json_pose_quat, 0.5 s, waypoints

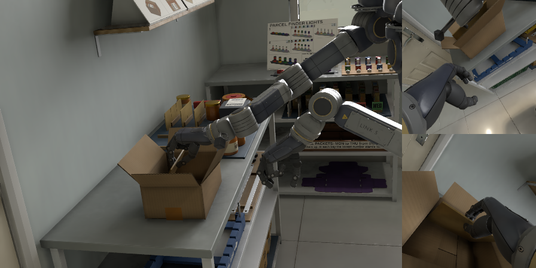R 698 94 134, 51 -13 -85, 84 -13 53, 2, tips 15 38 123, 23 54 124, 6 55 124, -10 43 56, -22 41 51. L 405 248 126, 0 0 -100, -98 19 0, 41, tips 15 -19 125, 24 -75 125, 6 -75 125, -10 -40 66, -21 -39 60. Base. Camera 440 1373 668, 13 -93 -33, -99 -10 -11
{"right": {"position": [0.698, 0.094, 0.134], "rotation": [0.225, 0.733, 0.621, 0.160], "gripper": 0.002, "thumb": [0.015, 0.038, 0.123], "index": [0.023, 0.054, 0.124], "middle": [0.006, 0.055, 0.124], "ring": [-0.010, 0.043, 0.056], "little": [-0.022, 0.041, 0.051]}, "left": {"position": [0.405, 0.248, 0.126], "rotation": [0.001, 0.638, -0.770, -0.001], "gripper": 0.041, "thumb": [0.015, -0.019, 0.125], "index": [0.024, -0.075, 0.125], "middle": [0.006, -0.075, 0.125], "ring": [-0.010, -0.040, 0.066], "little": [-0.021, -0.039, 0.060]}, "base": [0.000, 0.000, 0.000]}

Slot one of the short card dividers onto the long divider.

{"right": {"gripper": 0.020, "thumb": [0.015, 0.028, 0.124], "index": [0.023, 0.065, 0.125], "middle": [0.006, 0.065, 0.125], "ring": [-0.010, 0.041, 0.059], "little": [-0.021, 0.040, 0.055]}, "left": {"gripper": 0.042, "index": [0.024, -0.075, 0.126], "middle": [0.006, -0.076, 0.125], "little": [-0.020, -0.039, 0.060]}}
